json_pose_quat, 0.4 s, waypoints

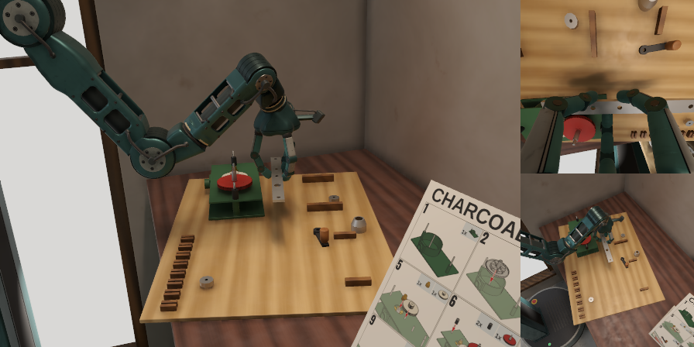R 537 -21 124, 0 -1 -100, -70 -71 1, 33, tips 0 -25 153, 22 13 153, -20 12 153. Base. Camera 241 -1107 562, 21 91 -37, 97 -25 -5
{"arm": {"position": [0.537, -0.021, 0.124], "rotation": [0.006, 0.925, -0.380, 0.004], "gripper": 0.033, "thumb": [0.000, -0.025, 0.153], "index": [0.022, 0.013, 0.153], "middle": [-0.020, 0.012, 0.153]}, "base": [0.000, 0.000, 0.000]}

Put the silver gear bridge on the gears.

{"arm": {"position": [0.478, 0.125, 0.135], "rotation": [0.013, 0.935, -0.356, 0.003], "gripper": 0.018, "thumb": [0.000, -0.021, 0.151], "index": [0.016, 0.009, 0.151], "middle": [-0.006, 0.004, 0.146]}}
